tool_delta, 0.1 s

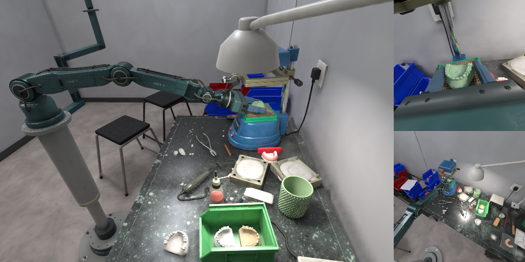R 224 379 740, 96 29 1, 1 0 -100, 66. Camera 1297, -4 54 84, 100 7 0

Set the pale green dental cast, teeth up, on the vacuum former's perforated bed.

R498500502500500500490
